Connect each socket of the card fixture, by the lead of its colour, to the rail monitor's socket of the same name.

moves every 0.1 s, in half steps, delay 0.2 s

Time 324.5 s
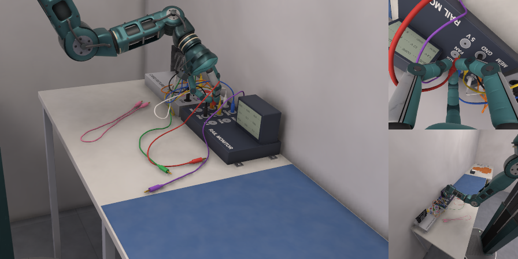C527 R522643580541591500453521586007t500489652i511506650m489506651e431600566

R498522499t500510495i490494495
hold
hold
hold
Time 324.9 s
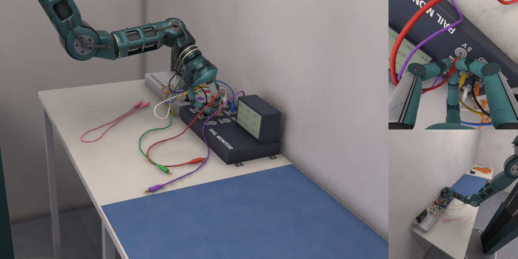C527 R522649580541591500453521585008t500489652i511506651m489506652e430600566

R501500498t500511494i489494493m513492492
R503502499498502499500
R502504501
R502504501
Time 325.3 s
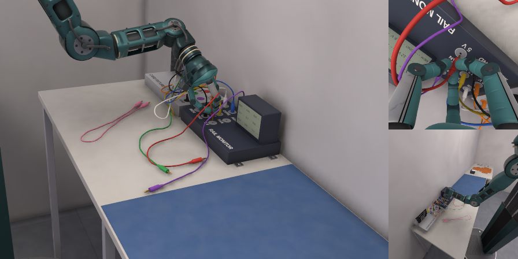C527 R522649579541591499453522586007t500489652i511506651m489506652e431600566

R500506500
R500506500
R498508499
R500508500
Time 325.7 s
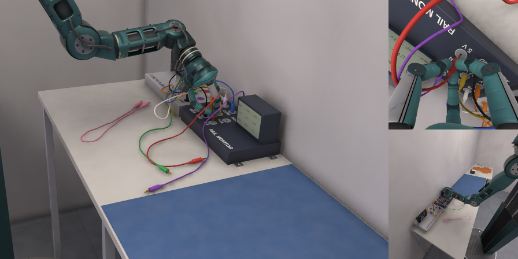C527 R522650580541591499454522586007t500489652i511506651m489506652e431600566

R500510500
R500510500
R500514500t500512494i488493493m514492491
R500516500t500513493i486492492m516491490
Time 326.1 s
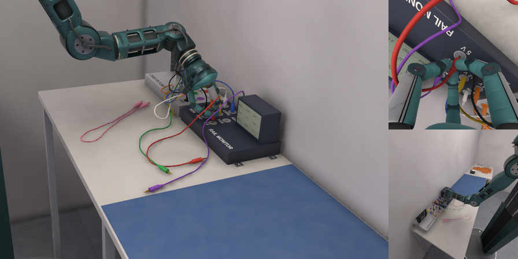C527 R522652580542591499454522586007t500489652i511506650m489506651e431600566

R500518500t500515492i484491490m518490488
R500518500i483490490m519489488
R500518500
R500522500
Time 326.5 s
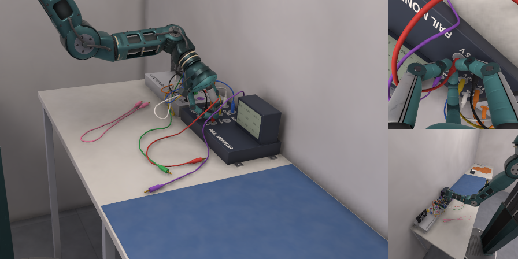C527 R522653580542591499454522586007t500489652i511506650m489506651e431600566

R501526498
R503528499
hold
hold
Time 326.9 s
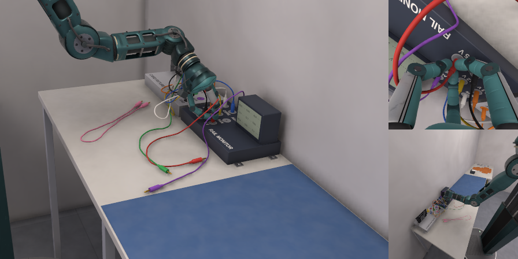C527 R522655580542591499454522586007t500489652i510506650m489506651e431600566

R503516499
hold
R503514499i485491490
R501508498t500510494i490494494m513492492
R500500500t500500498i499500499m502499498
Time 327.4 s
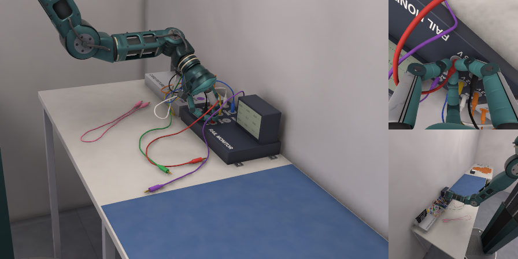C527 R522655580542591499454522586007t500489652i510506650m489506651e431600566

R500500500t500493500i506503502m495503501
Rt500492501i507504503m494504501
R497494498t500493501i507504503m494504501
R494486498t500496501i504502501m497502501
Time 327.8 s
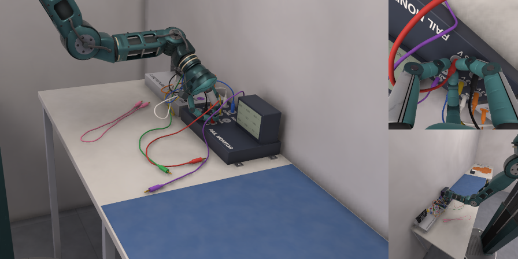C527 R522655580541591499454522586014t500484651i513507651m487508651e431600566

R494476498i501501500
R492466497501500498500
R484454492508504491500m501500500
R471450486521508483500
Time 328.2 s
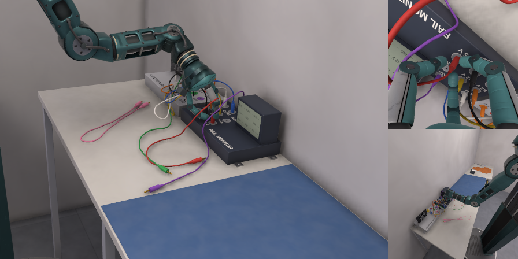C527 R521652579541591499454522586024t500479653i518510652m482510653e430601566

R458454477538518470500
R449462472554528461500
R447472468563538462500t500501500
R450480463567542467500
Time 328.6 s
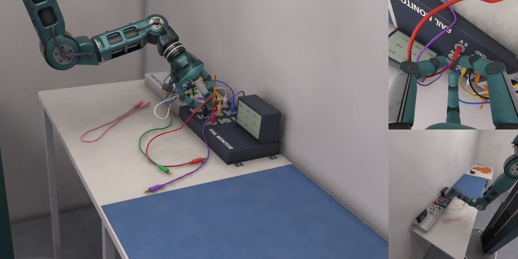C527 R513641575560579515468506595024t500479653i518510652m483510653e413607557

R456488462569546471500
R460492459570548476500
R464496460568550480500
R466500461567552481500t500503500i498499500m503498500
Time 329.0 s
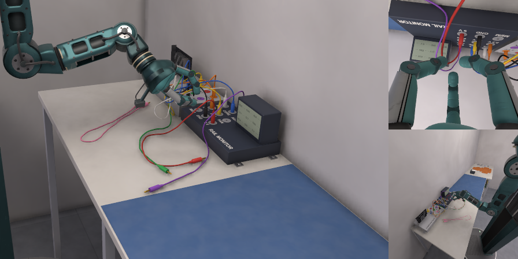C527 R503637567582552524497461592023t500480653i518510652m483510653e394608548

R467502462569554482500t500505500i496498500m505497500
R470500462569554482500t500505500i496498500
R473498461567554484500t500505500i496497500m505497500
R473498461567556489500t500505500i496497500m505497500
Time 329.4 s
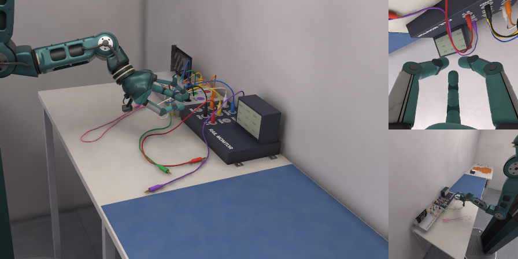C527 R497636559595530510520420557015t500484653i515508653m487508653e382607545

R473496461567558496500t500505500i495497500m505497500
R475494462568558501500t500505500i495497500m505497500
R475494462567560500500t500505500i495497500m505497500
R476496460563564498500t500505500i495497500
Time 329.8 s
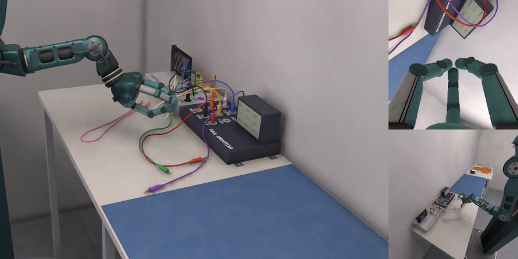C527 R491635551595527486528404509004t500490653i510506653m492505653e377606545

R477502461561564494500t500503498i497498498m504497497
R477510461560564489500t500506497i494496496m508496496
R480524465558564485500t500506497
R484536470556564484500i494496497
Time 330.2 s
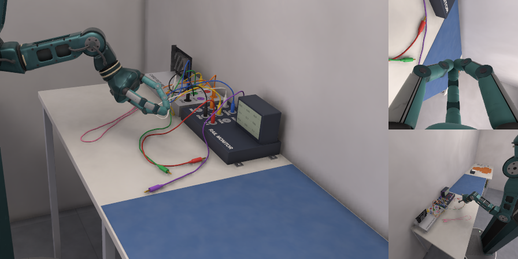C527 R486635542583537459516413453000t500492653i508504653m493504654e376606546

R490548479555560488500
R496554488555556493500m507496496
R502552494547548497500
R503548495539540502500
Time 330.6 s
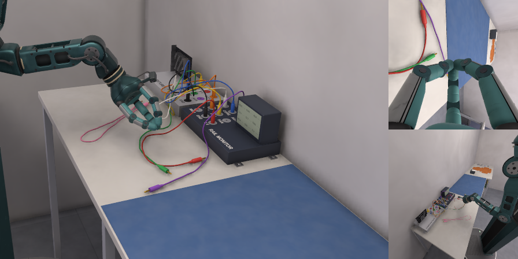C527 R482646535561554442474444421000t500493653i507504653m494504654e377606547

R502540497531532503500
R501530498523522505500m506496496
R501516498512512503500t500505497
hold
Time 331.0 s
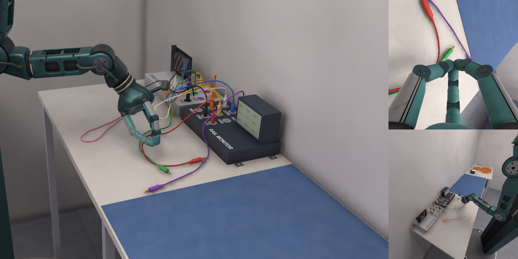C527 R482655535546569444455463419000t500493653i507504653m494504654e382607549

hold
hold
R507506490t500503498i495497497m504497497
R516512479498500499500t500497499i501501498m498501498
R522514474498502499500t500490499i507504499m491505499
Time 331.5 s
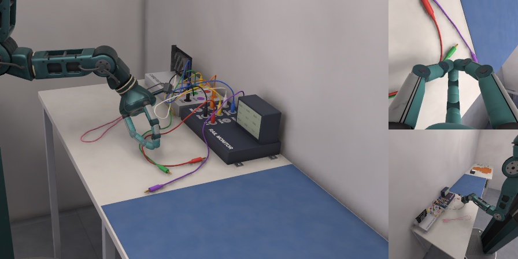C527 R482656534544570444454464419000t500492653i507504653m494504653e383607549

R522516474t500488500i509505500m490506500
R521522475498502499500t500492501
R519524479
R511524483
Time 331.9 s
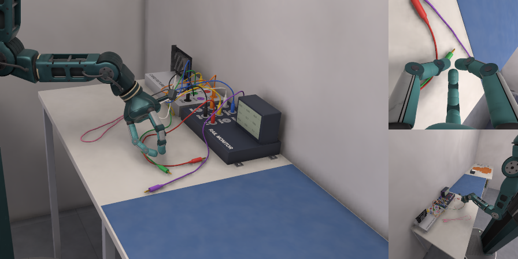C527 R487659529544569443453464419017t500482652i514508652m486508652e388608550

R507522490
R502520497
R500514500t500501500m501500500
R500510500
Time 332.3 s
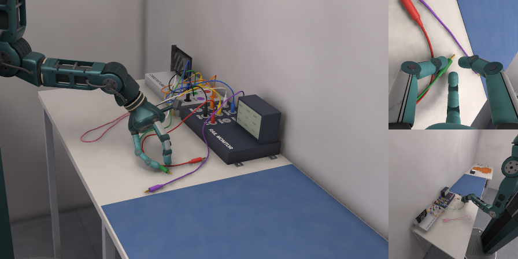C527 R489664526544569442452464420022t500480653i516509652m483510653e390608550

R500508500t500504500i498499500m503498500
R499506502t500506500i496498500m505497500
R497506501t500505500i496498500m505497500
R498506499t500504500i495497500m505497500
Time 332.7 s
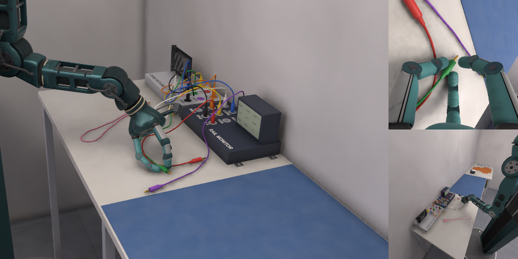C527 R489666526545569442452464420017t500484652i515509653m485509653e391608550

Rt500501500i499499500m502499499
R500506500t500504498i496498498m506497497
Rt500507496i493496495m509495494
hold
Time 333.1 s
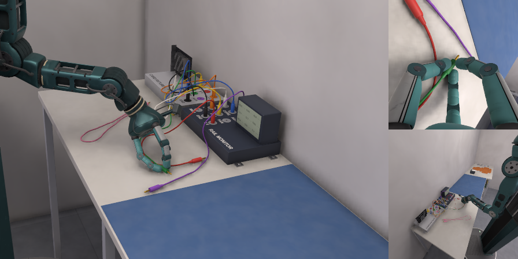C527 R489666526545568442452464420010t500487653i511506653m487507653e391608550

R498504499
R498496499
R498488499
R500476504500496500500t500505498i501501501m507496497
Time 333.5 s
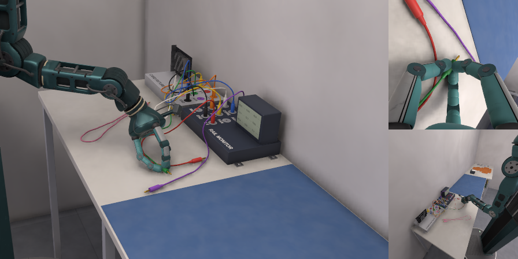C527 R489667526545569442452464420004t500488652i505503648m488507652e391608550

R498472511500490500500t500503499i504502502m505497498
R497472519500482500500t500502499m504497498
R496476528500476500500
R494480534500470500500
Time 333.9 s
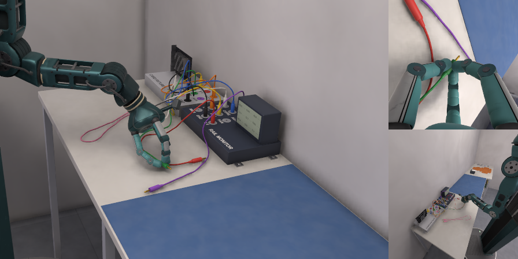C527 R489662527547569445457464418007t500487652i507504649m487507653e388608550

R495484537500466500500
R499484542500460500500
R503484550500456500500
R507486555500452500500
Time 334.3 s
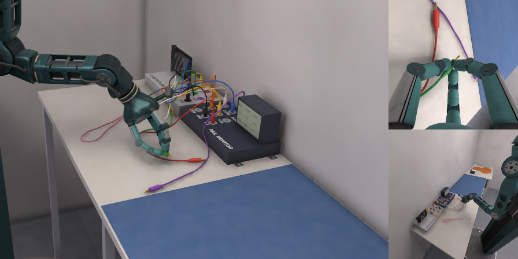C527 R488658534557569455474464411008t500487652i508505650m488507653e385608551

R512486558500450500500
R517486561500448500500t500504498m505497497
R519488562501448503500t500505498i499499500m506496497
R520490561501448503500t500506497i498499499
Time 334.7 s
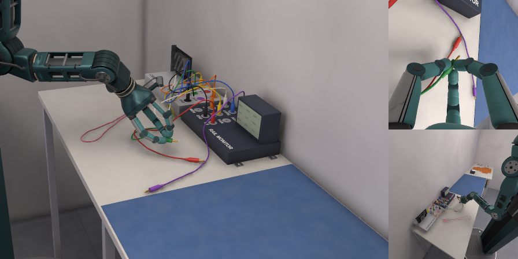C527 R490655546569569477506463407008t500487652i508505650m488507653e386608551

R523490560500450500500i497498498m508495496
R522492557500452500500t500505498i499499500m507496497
R525494554500456500500t500504498m506496497
R529498555502462501500t500503499i503502502m504497498
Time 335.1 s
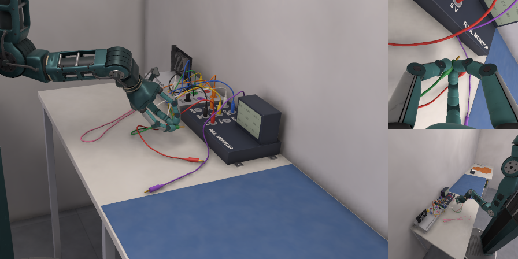C527 R495652561572569504540463416006t500488652i507504649m488507652e394608550

R535500553501470503500i502501501m505497498
R537502546499476502500
R537506536500484500500
R529512526500490500500
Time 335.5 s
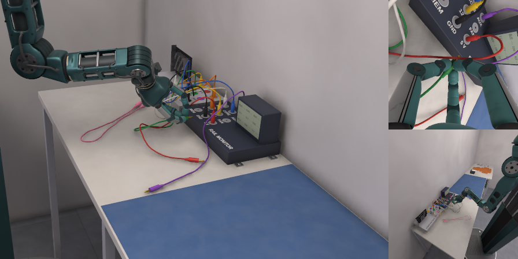C527 R501652573568569525563464431007t500487652i508505650m488507653e407608549

R520516520500492500500
R511518512
R505516503
R500512500502500497500
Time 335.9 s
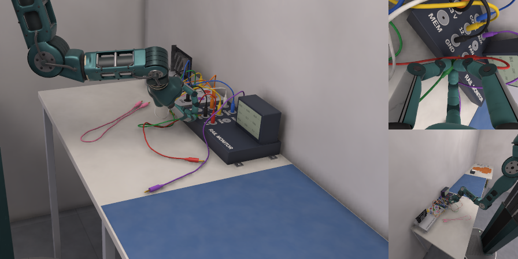C527 R507655580565570531569463438008t500487652i508505650m488507653e416606550

R498508499504500493500
R497506498504500493500t500502499i502501501m503498498
R498506499503500492500t500498500i505503502m500500499
R498508499503500492500t500496500i506504502m498501500
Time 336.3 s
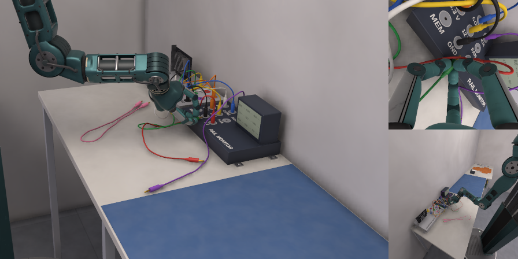C527 R507657580566567533569463437007t500487652i508505650m488507653e415607550

R497510498504500493500t500496500m497501500
R497508498503500495500t500497500i504502501
R498506499
Ri501501500
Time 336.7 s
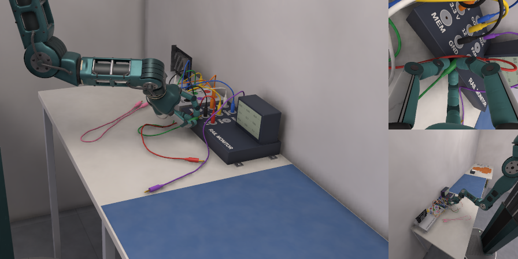C527 R507658580570563534566461436016t500484652i514508652m486508653e413607549

hold
hold
hold
Rt500501500
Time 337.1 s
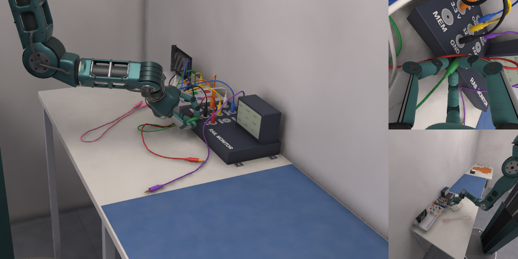C527 R507659580571562535566460436019t500482653i516509653m485509653e412607549

Rt500505500m504497500
hold
Rt500505500m505497500
Rt500501499i498499499m502499499
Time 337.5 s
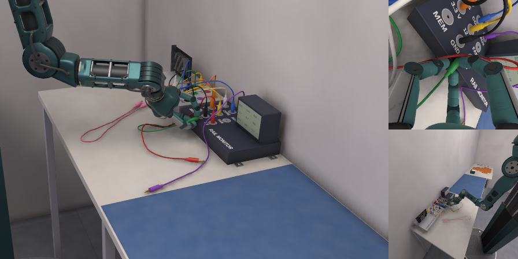C527 R507659580571562535566460436016t500485653i516509653m486508653e412607549

Rt500507497i490494496m509495495
Rt500513493i483490491m517490490
Rt500516492i480488488m520488487
Rt500511495i486492492m514492492
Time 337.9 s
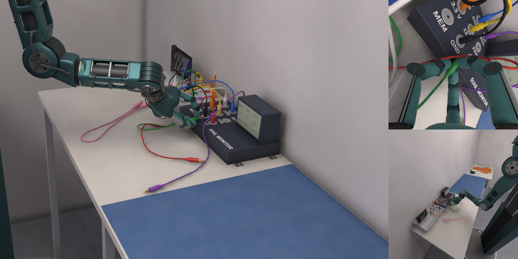C527 R507659580571562535566460436011t500488652i514508652m489506652e412607549

hold
R500498500
R500496500
R500496500
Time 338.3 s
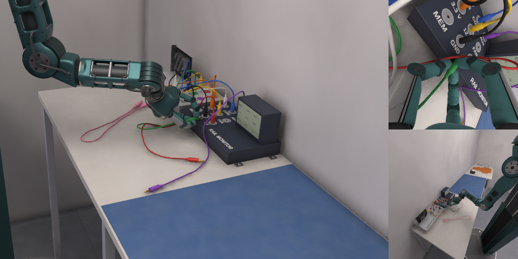C527 R507659580571562535566460436011t500488652i514508652m489506652e412607549

R500494500
R500488500
R491486496
R474490485
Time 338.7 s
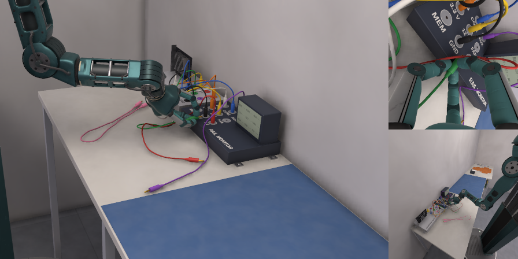C527 R507657580571562535566460436011t500488652i514508652m489506652e412607549

R458486477
R446470472
R452454478492492490500
R470444490476480475500t500512494i485491491m515491491
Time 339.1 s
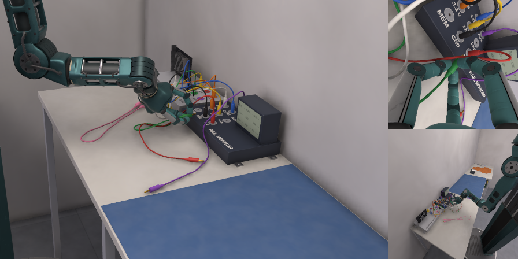C527 R500654576571562535566460436011t500488652i514508652m489506652e407608549

R487448501460468462500t500514493i483490490m517490490
R493458507449458457500t500512494i485491491m515491491
R494466506443454459500t500511495i486492493m513492493
R497470505442452460500t500512494i485491491m515491491
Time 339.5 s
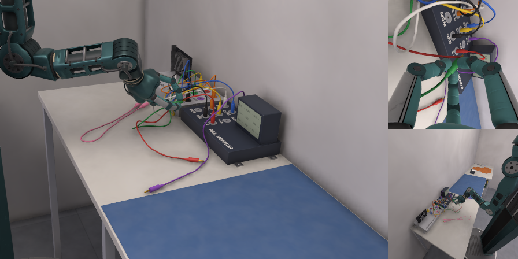C527 R494642575577553536564431466010t500488652i514508652m489506652e396608550

R501474510442450465500t500514493i483490490m517490490
R506478513440450468500t500515492i481489488m519489488
R511486517439448472500
R514492519439448477500
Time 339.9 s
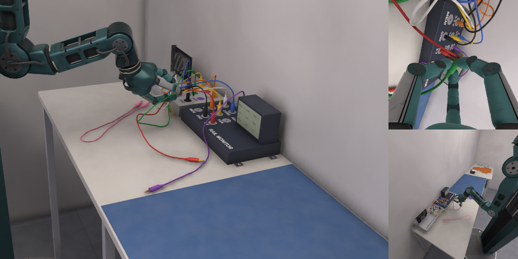C527 R494637576577549542548413515010t500488652i514508653m489506652e394608549

R517498521437448480500
R517500521434448484500
R517500521434448488500
R520500520433450490500
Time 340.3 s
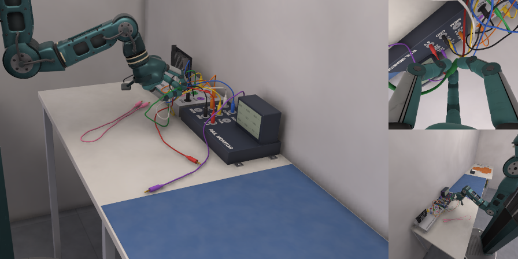C527 R497635580568557546517427566010t500488652i514508653m490506652e398608550

R522500521431452493500
R522500524428454496500
R521504526430456502500
R521512526430460509500
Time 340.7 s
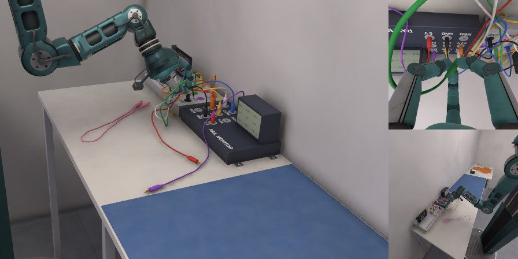C527 R501636585556575535482469594010t500488652i514508653m490506652e407608554

R519522519436468511500
R513532513449476512500t500513493i484491490m516491490
R507540507466484512500t500511495i485492492m514492492
R502544501i486492492m513492492
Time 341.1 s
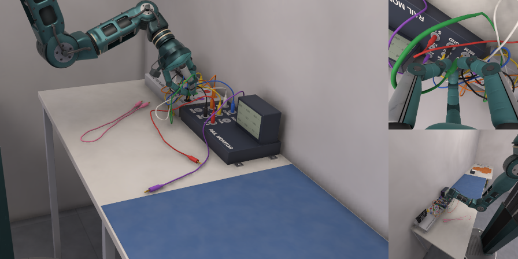C527 R505640589545589508457514589010t500488652i514508653m490506652e417605563

R501538506
R506520516
R513504525
R515500531500500500500
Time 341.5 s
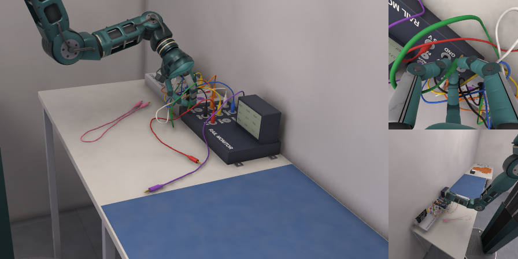C527 R506648591541591501452521585010t500488652i514508653m489506652e421604567

R515502531
R515500531
R513500528
R513500525
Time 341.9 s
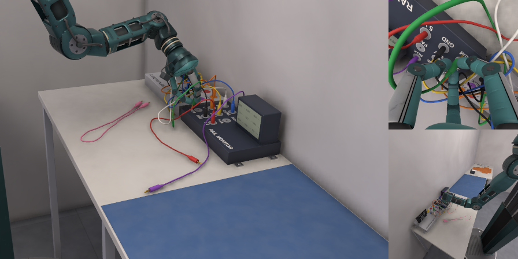C527 R509649597541591500452521585010t500488652i514508653m489506652e425601571

R510500518
R503500509
hold
hold
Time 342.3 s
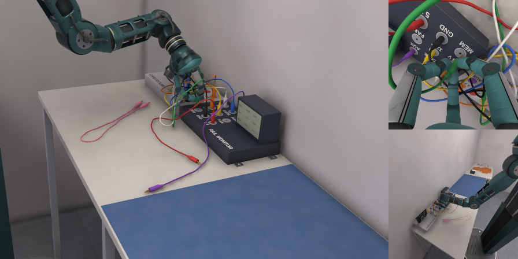C527 R511649601541591501452521585010t500488652i514508653m489506652e428599574

hold
R500502500499500490500
R500506500501500479500
R497506501501500472500
R494506501501500472500
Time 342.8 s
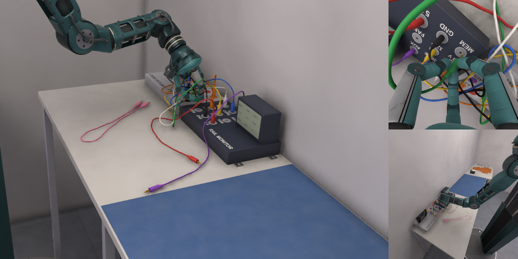C527 R511649601545589501453523585010t500488652i514508653m489506652e425600573

R497506501502500475500
R498506499501500479500
R500504500500500488500
hold
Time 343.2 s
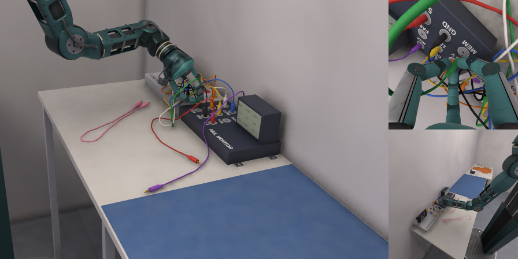C527 R511650601562579502459530586010t500488652i514508653m489506652e420603570

hold
hold
R500502500t500512494m514492491
R500504500500502500500
R500506500
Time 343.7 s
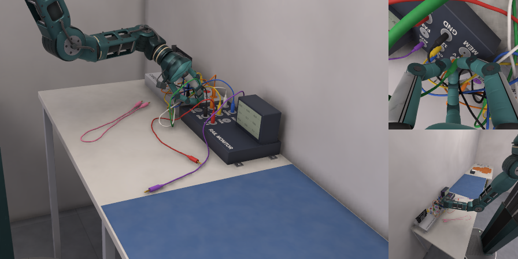C527 R511650601564577502460532586010t500488652i514508653m489506652e419603570

hold
R500506500
R500508500
R500510500
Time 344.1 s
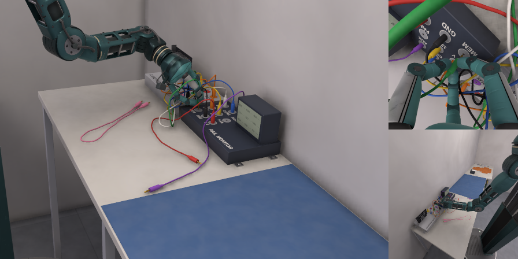C527 R511651601564577501460532586010t500488652i514508653m489506652e420603571

R500510500
R500510500
R500510500
R500512500t500513493i483490490m516491490
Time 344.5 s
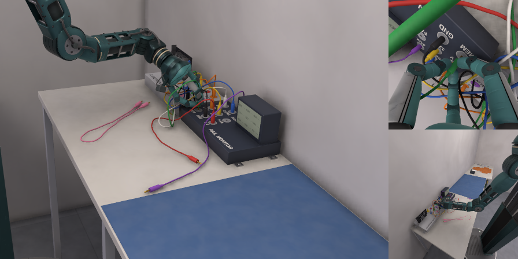C527 R511653601564577501460532586010t500488652i514508653m489506652e420603571

R500514500t500515492i481489488m518489489
R500516500t500516491i480488487m520488487
R500516500
R500518500t500516491
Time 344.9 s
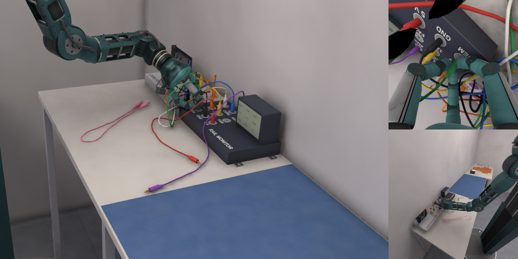C527 R511655601564577501460532586009t500488652i513508652m490506652e420603571

R500520500
R500524500
R503526499
R503526499
